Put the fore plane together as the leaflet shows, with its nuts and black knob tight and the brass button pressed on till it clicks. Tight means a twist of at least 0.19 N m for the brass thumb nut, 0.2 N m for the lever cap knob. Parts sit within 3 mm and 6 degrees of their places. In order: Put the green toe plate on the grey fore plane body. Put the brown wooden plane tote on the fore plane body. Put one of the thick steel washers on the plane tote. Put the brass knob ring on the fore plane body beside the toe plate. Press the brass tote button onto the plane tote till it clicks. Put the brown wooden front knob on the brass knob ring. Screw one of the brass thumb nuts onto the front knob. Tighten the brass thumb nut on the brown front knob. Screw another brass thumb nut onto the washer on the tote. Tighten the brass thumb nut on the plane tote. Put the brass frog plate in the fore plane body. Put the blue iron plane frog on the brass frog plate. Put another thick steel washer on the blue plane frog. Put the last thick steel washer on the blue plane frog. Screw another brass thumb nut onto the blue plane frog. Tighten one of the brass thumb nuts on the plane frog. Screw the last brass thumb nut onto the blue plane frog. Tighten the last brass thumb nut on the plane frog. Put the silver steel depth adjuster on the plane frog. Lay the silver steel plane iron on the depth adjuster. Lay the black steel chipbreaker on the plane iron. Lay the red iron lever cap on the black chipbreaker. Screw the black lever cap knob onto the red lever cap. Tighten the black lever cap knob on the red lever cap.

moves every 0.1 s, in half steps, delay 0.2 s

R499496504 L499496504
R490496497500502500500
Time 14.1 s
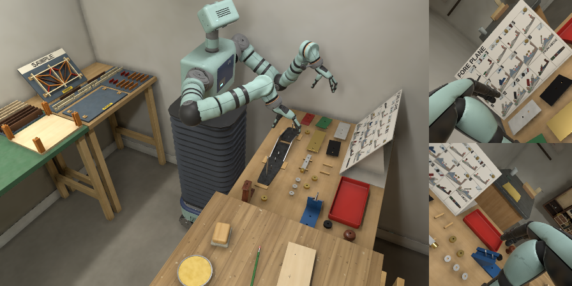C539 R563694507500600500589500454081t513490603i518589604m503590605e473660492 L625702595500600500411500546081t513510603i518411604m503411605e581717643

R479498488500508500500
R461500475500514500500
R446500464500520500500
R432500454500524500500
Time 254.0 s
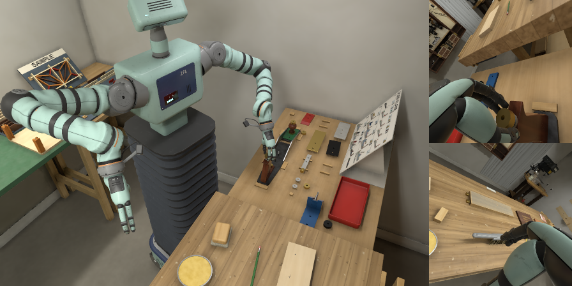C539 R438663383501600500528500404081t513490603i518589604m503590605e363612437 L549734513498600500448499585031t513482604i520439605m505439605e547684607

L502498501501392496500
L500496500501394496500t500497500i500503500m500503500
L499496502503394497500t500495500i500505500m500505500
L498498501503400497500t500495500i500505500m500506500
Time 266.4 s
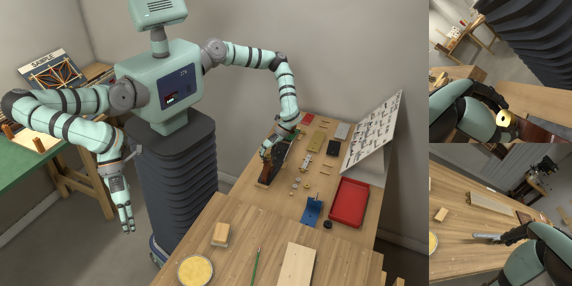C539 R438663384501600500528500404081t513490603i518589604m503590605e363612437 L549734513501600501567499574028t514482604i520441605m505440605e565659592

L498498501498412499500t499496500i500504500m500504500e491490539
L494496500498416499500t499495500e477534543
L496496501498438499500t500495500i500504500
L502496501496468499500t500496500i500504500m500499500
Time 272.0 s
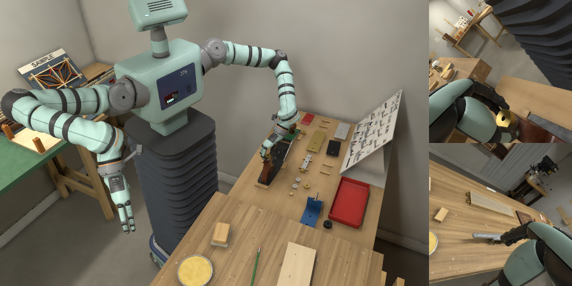C539 R438663384501600500528500404081t513490603i518589604m503590605e363612437 L549734513501600501567499574024t513481604i520445605m505444605e565658593

Lt501488498i499505499m500505498
L499498502500506500500t502479494i499509497m499509496
L499498502500528500500t502474490i498513495m499513494
L499498502500550500500e505510466
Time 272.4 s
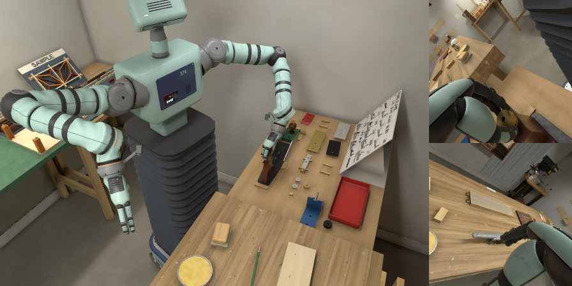C539 R438664383501600500528500404081t513490603i518589604m503590605e363612437 L549734513500600500561500579019t513477604i520447605m505445605e564658595

L499496502500560500500t501475490i498514495m500514494
L499496502500562500500
L499496502500562500500t498476491
L498496501500562500500t496476491m500512495
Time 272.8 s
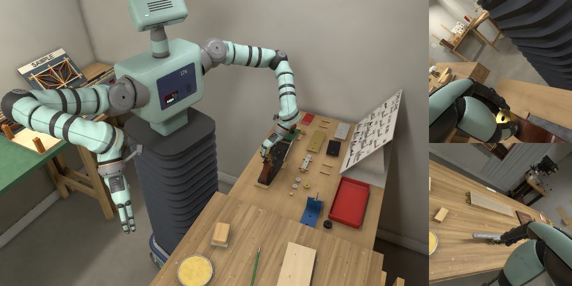C539 R438664383500600500528500404081t513490603i518589604m503590605e363612437 L549734513500600500591500543016t518476604i520447605m505447605e565660587

L499496504500562500500
L499496504500562500500t493475490
L499498502501560498500
L499498502501556498500
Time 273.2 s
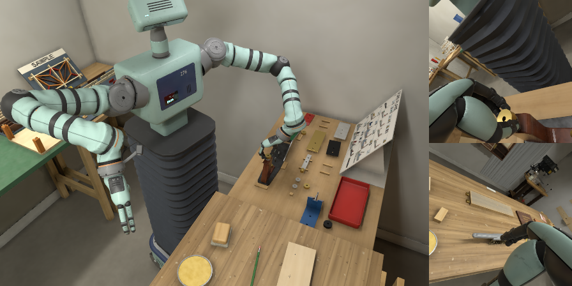C539 R438664383500600500528500404081t513490603i518589604m503590605e363612437 L549734513499600500600501503016t520476604i520447605m505448605e566662577

L499496502500536500500t490476490
hold
Lt490477490i498509496
L497496495
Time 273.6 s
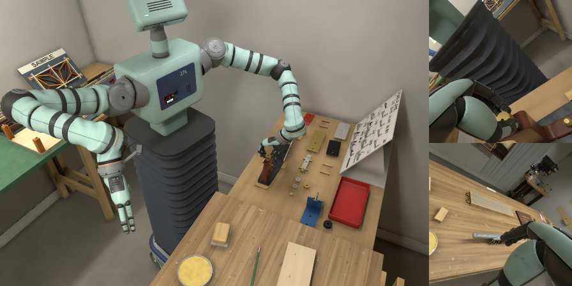C539 R438663384500600500528500404081t513490603i518589604m503590605e363612437 L549734514499600500597501476012t518474604i520452604m505447605e566663571

Lt496484494i499505498m500510496
L495496495501498498500t497494499i500502500m500504499
L495496495501496498500t500501500i501500500m500499500
L497496495500494500500t499501500i500499500
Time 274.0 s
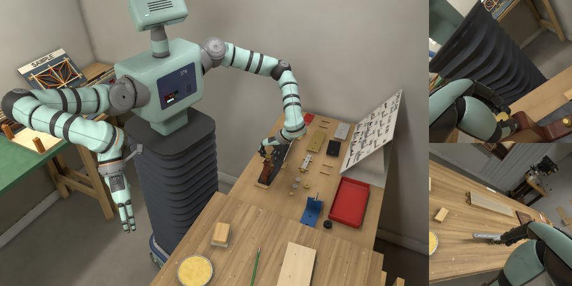C539 R438663384500600500528500404081t513490603i518589604m503590605e363612437 L549734514500600500597500476013t519474604i520451604m506446605e566663571

L497498497500488500500t499501500i500498500m500498500
L496498499500454500500t498502500i499498500m500498500e503492532
L498496499498418499500t497505500i500493500m500494500
L499498502498404499500t494506500i500490500
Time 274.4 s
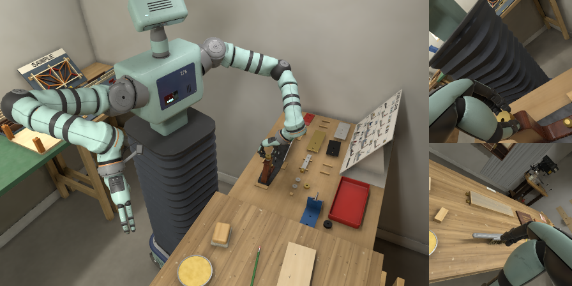C539 R438664383501600500528500404081t513490603i518589604m503590605e363612437 L549734513500600501600500492019t520477604i520448605m505444605e566662574

L499498502500400500500t493501500i500497500m500504500
L501498504500400500500t495500501i500498501m500505500
L499496504498408499500i500499501
L499496502496440501500t500495500i500501500m500502499e497480534
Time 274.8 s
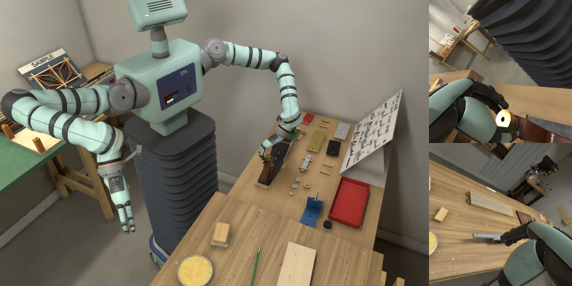C539 R438663383501600500528500404081t513490603i518589604m503590605e363612437 L549734513500600502573499568026t513481605i520442605m506442606e565659590

L499498502498476501500t501484496i499507498m499509496
Lt503475491i498512496m499513494
L501498502500506500500t502476491i498511497m499513495
L499496502498530499500t501482494i499507498
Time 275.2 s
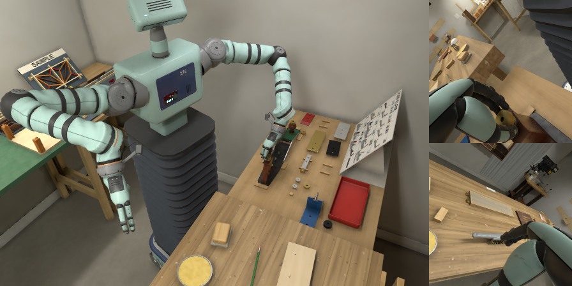C539 R438664383501600500528500404081t513490603i518589604m503590605e363612437 L549734513500600501559500581019t513476604i520445604m505443605e565657594

L500496500498550499500t500482494i499508498m500513495
L500496500500560500500t499479492i499509497m500515494
L500496500500562500500t498476490i499509497m500516493
L500496500500562500500t497476489i499508497
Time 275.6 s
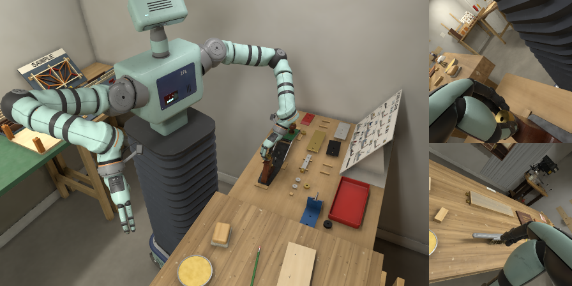C539 R438663384501600500528500404081t513490603i518589604m503590605e364612437 L549734513500600500585500553015t518474604i519448604m505445605e565659590

L501496498500562500500t495477490
L501496496500562500500t493479491i499509498m500516494
L501496496501562498500t496480491i499509497m500515494
L501496496501562498500
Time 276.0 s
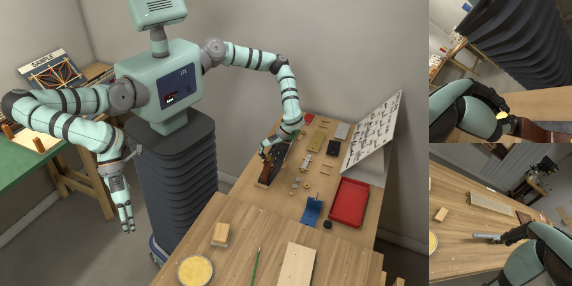C539 R438663384501600500528500404081t513490603i518589604m503590605e363612437 L549734514499600500599501515006t522467602i519451603m504446604e566662580

L502496494501556498500t495486493i499507498m500514494
L502496494500534500500
L502494494500514500500
Lt493487494i499509497m498513495
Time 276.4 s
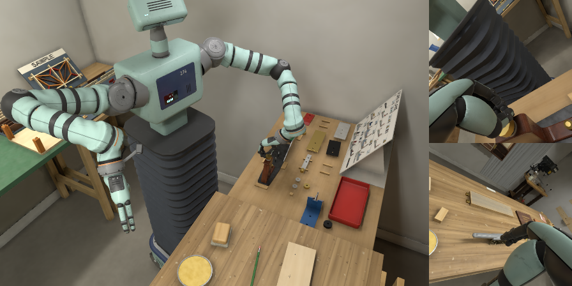C539 R438663384501600500528500404081t513490603i518589604m503590605e363612437 L549734514499600500597501477000t524460599i519453603m506451604e566663571

Lt493486494m497513495
L501496496501498498500t495487494
L502496494501496498500t495496498i499503498m499507496
L504496495500496500500t492513504i500492501m502494500
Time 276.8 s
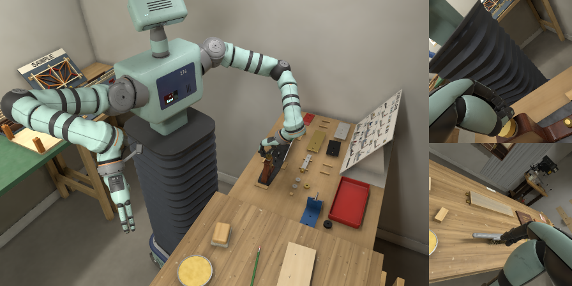C539 R438663384501600500528500404081t513490603i518589604m503590605e363612437 L548734514500600500597500475000t523458599i520453604m504452605e566663571

L504498495500496500500t490525505i501485501m501486500
L504498495500494500500t489528505i501486501m501484501
Lt487531505
Lt486530503m501495501
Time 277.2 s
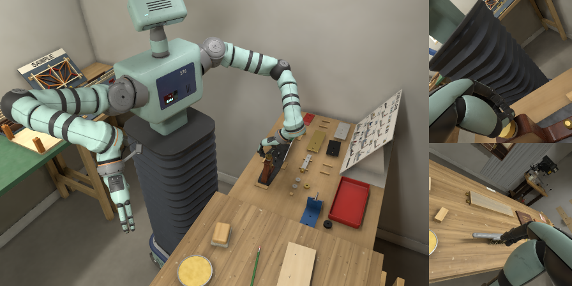C539 R438663384501600500528500404081t513490603i518589604m503590605e363612437 L548734514500600500598500479012t523466601i520441605m505441605e566662572

Lt485529501
Lt483526499m500501500
Lt483521498
Lt484514498
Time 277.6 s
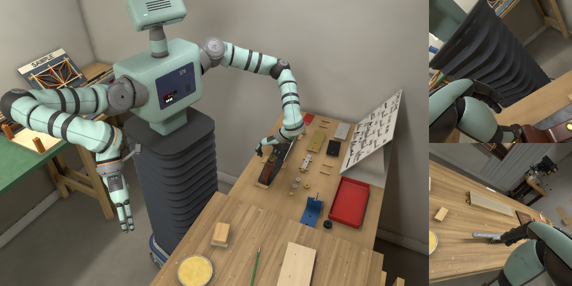C539 R437663384501600500528500404081t513490603i518589604m503590605e363612437 L548733514500600500598500480039t517488604i520437605m506436606e566662572

Lt485508498
Lt495496500
Lt507487502
Lt510485502
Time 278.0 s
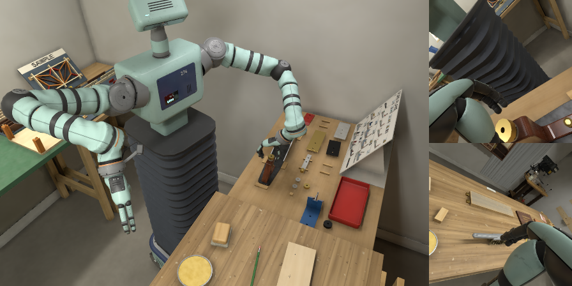C539 R438664383500600500528500404081t513490603i518589604m503590605e363612437 L549734513499600500598501479050t502500603i520437605m505437605e566663571

hold
Lt505493500
L499498502t504493500
Lt503493500
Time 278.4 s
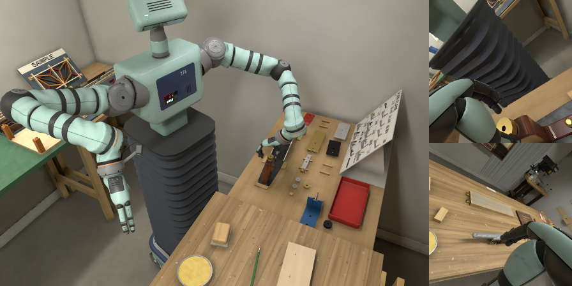C539 R438663383501600500528500404081t513490603i518589604m503590605e363612437 L549734513500600500598500479039t511489605i520437605m505437605e566663571

Lt503496500i500496500m500497500
L499496502
L501496502t502499499i500496500m500496500
L502496501t501500499i500497500m500496500
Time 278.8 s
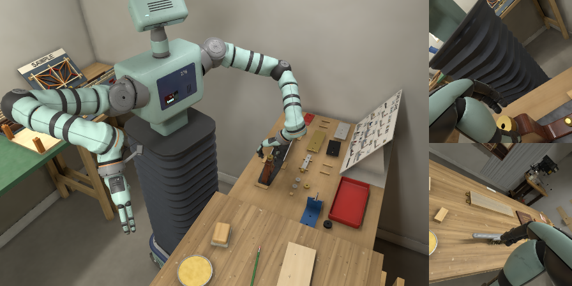C539 R438664383501600500528500404081t513490603i518589604m503590605e363612437 L549734513500600500598500479040t513487605i520434605m505435605e566662571

L502494501t501500499
L501486502t500503500i500496500m500496500e505486497
L499478502
L499472502t499504500
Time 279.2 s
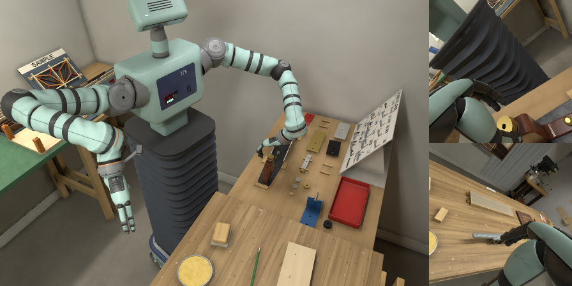C539 R438664383501600500528500404081t513490603i518589604m503590605e363612437 L550732513500600500598500479046t514489604i520431605m505430605e566661571

L499468502
L499478502
hold
hold
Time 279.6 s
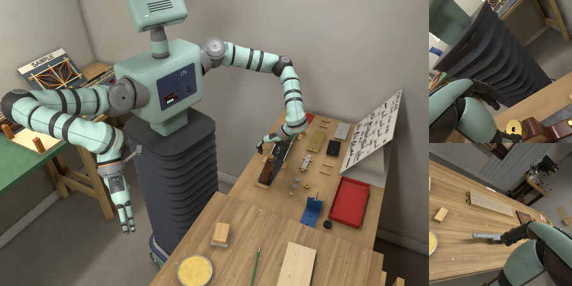C539 R438663383501600500528500404081t513490603i518589604m503590605e363612437 L550727512500600500598500479050t513492604i520429605m505429605e567658572

hold
Le495520503
Le488544511
Le481560515
Le476568512
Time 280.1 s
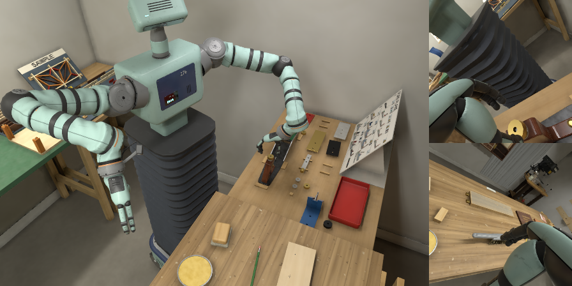C539 R438664383501600500528500404081t513490603i518589604m503590605e363612437 L550727512499600500598501479050t513492604i520429605m505429605e566662573

Le472568504
Le468566501
Le465562498
Le466554495
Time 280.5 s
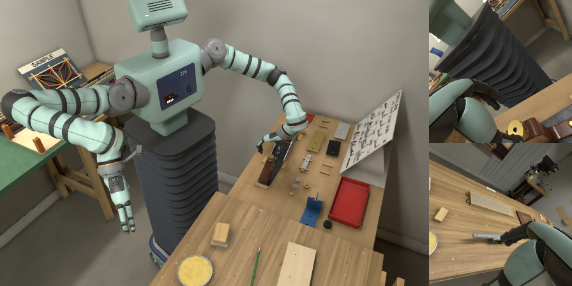C539 R438663383501600500528500404081t513490603i518589604m503590605e363612437 L550727512499600500598501479050t513492604i520429605m505429605e560677575

hold
hold
hold
L506496516501486498500t499494500i500506500m500505500e494510521
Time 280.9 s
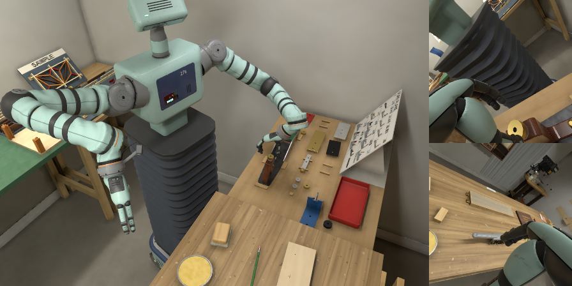C539 R438664383501600500528500404081t513490603i518589604m503590605e363612437 L550727512499600500598501479050t513492604i520429605m505429605e556684574

L512496530501468498500t499488500i500511500m500511500
L516496546500452500500t500488500i500512500m500512500
L519498557500440500500t500496500i499501500m500501499
L523502558498436499500t501488498i499505499m500505498
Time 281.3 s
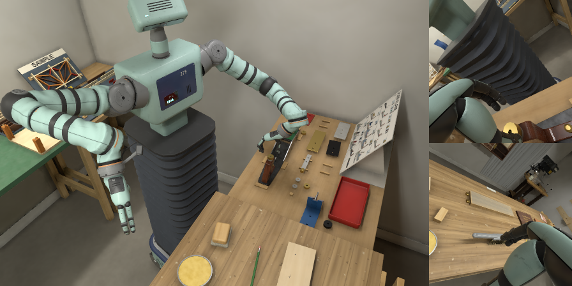C539 R438664383501600500528500404081t513490603i518589604m503590605e363612437 L551727516500600500600500496037t512485604i521436605m505436605e554686584

L523504558498436499500t500499500i500503500m500503500
L522508556500436500500t500498500e456516581
L520514554500436500500t500499500i500501500m500501500e448518575
L519518551500436500500t501486497i499506499m500506498e443516569
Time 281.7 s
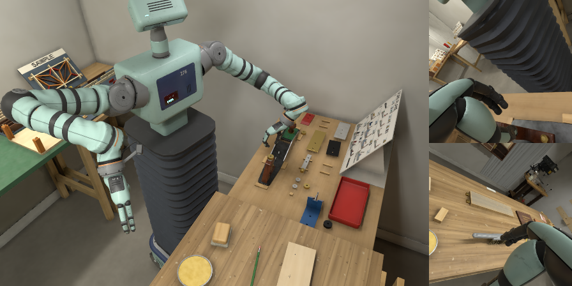C539 R438663384501600500528500404081t513490603i518589604m503590605e363612437 L556728529501600500590499544023t513478604i520442605m505441605e546688603

L519520551500436500500t500498500i500501500m500502500e438514564
L519524551500436500500t501490498i499506499m500506499e434516556
L519526551500436500500t499508502i500497501m500497501e430518551
L519526551499436498500m500497501e428520542
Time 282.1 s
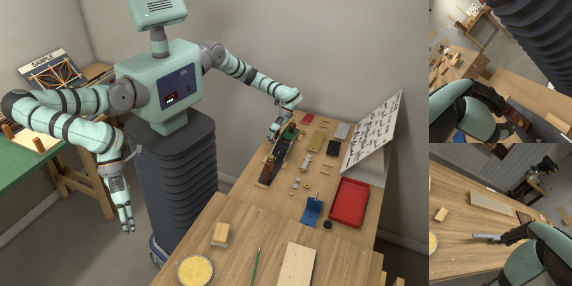C539 R438663383501600500528500404081t513490603i518589604m503590605e363612437 L561733542500600500553500585014t513472603i520445605m505445604e532692617

L519528549501436498500e426520535
L519528549500436500500e428520527
L517526549500436500500e428518519
L517522549501434498500e428518513
